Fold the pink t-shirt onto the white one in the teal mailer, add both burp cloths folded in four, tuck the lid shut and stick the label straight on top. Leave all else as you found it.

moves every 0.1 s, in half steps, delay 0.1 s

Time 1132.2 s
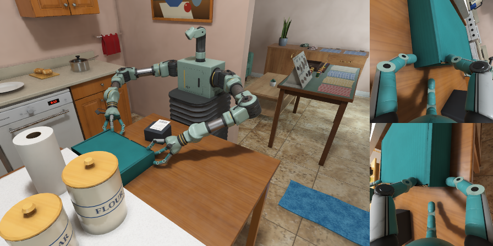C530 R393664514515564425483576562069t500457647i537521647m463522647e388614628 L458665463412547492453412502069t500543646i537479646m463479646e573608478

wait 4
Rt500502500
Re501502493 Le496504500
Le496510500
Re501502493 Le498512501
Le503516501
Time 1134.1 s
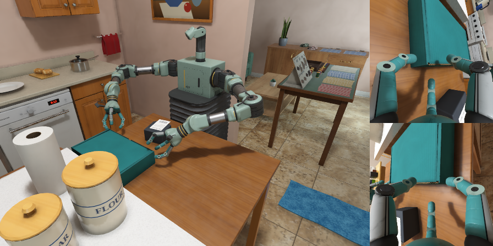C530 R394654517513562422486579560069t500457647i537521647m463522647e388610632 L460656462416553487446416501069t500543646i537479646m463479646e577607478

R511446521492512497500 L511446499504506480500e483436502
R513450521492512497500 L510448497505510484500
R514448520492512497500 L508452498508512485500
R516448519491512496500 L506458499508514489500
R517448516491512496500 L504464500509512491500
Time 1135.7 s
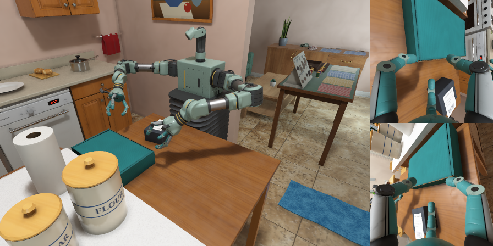C530 R398635523503553415498585553069t500457647i537521647m463522647e388604643 L462641462425566502434425503069t500543646i537479646m463479646e574594479

B466500501
B454500500
B445500500
B439500501
B436500501
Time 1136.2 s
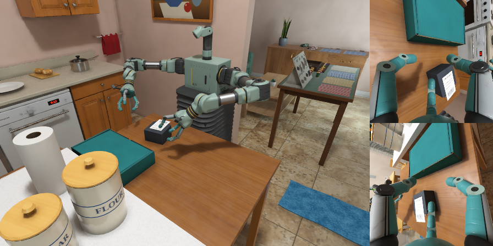C530 R413635540504553415497585553069t500457647i537521647m463522647e400604658 L477641479425566502434425503069t500543646i537479646m463479646e588594494

B436500500
B439500500
B445500501
B453500501
B463500500
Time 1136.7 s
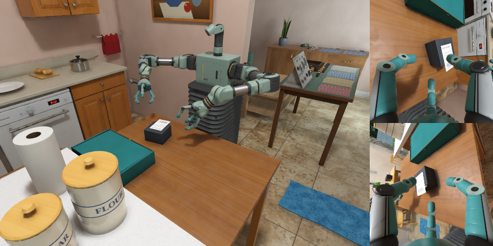C530 R434635565504553415497585553069t500457647i537521647m463522647e421604682 L498641504425566501434425503069t500543646i537479646m463479646e608594519

B476500500
B489500500
hold
hold
hold
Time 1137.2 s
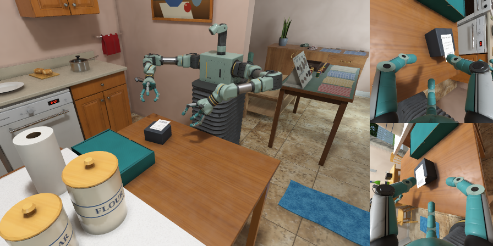C530 R439636570504553415498585553069t500457647i537521647m463522647e428604690 L503642510425566502434425502069t500543646i537479646m463479646e615594527

hold
hold
hold
hold
hold
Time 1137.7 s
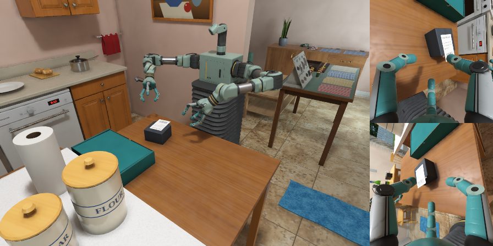C530 R439635571504553415497585553069t500457647i537521647m463522647e428604691 L503641510425566501434425503069t500543646i537479646m463479646e615594527

R503498501
R509496500497498499500
R521494496496494497500
R535492489494488496500
R552490483490482494500
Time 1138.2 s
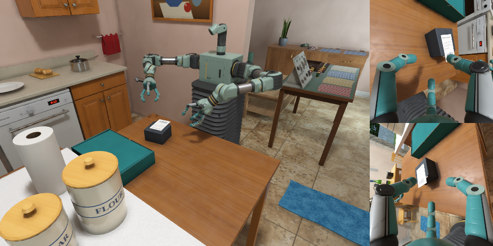C530 R440635570506552415497585552069t500457647i537521647m463522647e428604691 L503641510425566501434425502069t500543646i537479646m463479646e615594527

R567486478485476492500e499508476 Le493502499
R581482475479472490500e500508473
R593472471476470487500e499510467
R601464469470470484500e500514464
R607456469466470481500e501518457
